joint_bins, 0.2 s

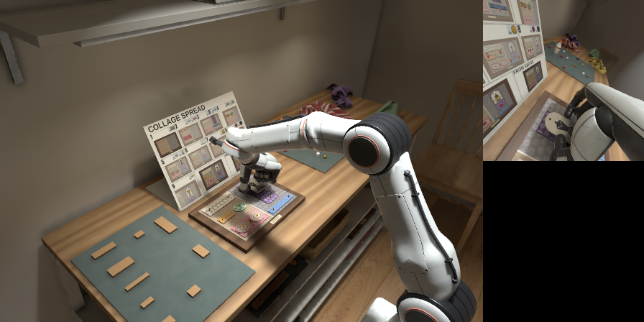R joints 5 29 91 -64 70 90, 688 -189 39, 10 -2 -100, 1 -100 2, 24, tips 24 36 155, 24 98 156, 9 64 89, -15 61 80, -31 59 72. Torso joints 379. Base. Camera 76 600 790, 54 -64 -54, -75 -66 3

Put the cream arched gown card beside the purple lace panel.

128 128 129 128 126 131 17 128 128 128 128 128 128 128 128 128 128 128 128 128 128 128 128 128 128 128
